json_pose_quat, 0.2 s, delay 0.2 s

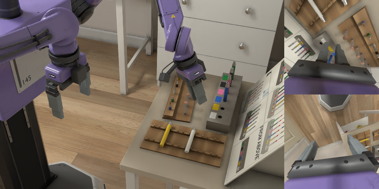R 333 -99 236, 0 0 -100, 0 100 0, 94. L 529 249 87, 36 8 -93, -79 55 -26, 25. Base. Camera 874 -639 856, -41 66 -63, 85 52 -1
{"right": {"position": [0.333, -0.099, 0.236], "rotation": [0.000, 0.000, -1.000, 0.000], "gripper": 0.094}, "left": {"position": [0.529, 0.249, 0.087], "rotation": [0.182, -0.473, 0.860, -0.054], "gripper": 0.025}, "base": [0.000, 0.000, 0.000]}

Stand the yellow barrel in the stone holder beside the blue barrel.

{"left": {"position": [0.515, 0.212, 0.084], "rotation": [0.068, -0.570, 0.810, -0.124]}}
